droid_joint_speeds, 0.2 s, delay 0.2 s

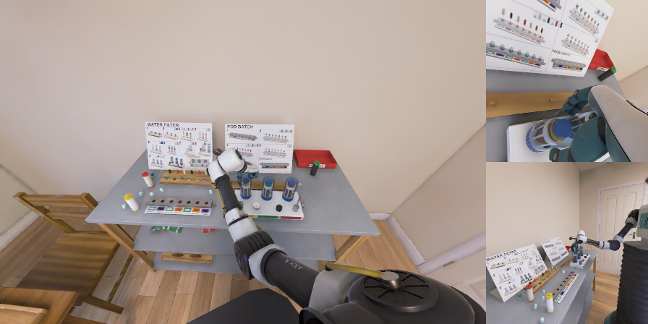R joints 35 -9 73 -41 -92 61, 569 -252 154, 0 1 -100, 43 -90 -1, 60, tips 15 9 124, 24 84 125, 6 84 126, -10 40 66, -21 39 60. Torso joints 461. Base. Head -22 40. Camera 70 -34 723, 71 -29 -64, -38 -93 0

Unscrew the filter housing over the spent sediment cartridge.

[0.57, 0.06, -1.02, 0.33, -0.49, 1.48, 0.37, 0.000, 0.000, 0.000, 0.000, 0.000, 0.000, 0.000, 0.000, 0.000, 0.000, 0.000, 0.000, 0.000, 0.000, 0.000, 0.000, 0.000, 0.000, 0.00, 0.00, 0.00]
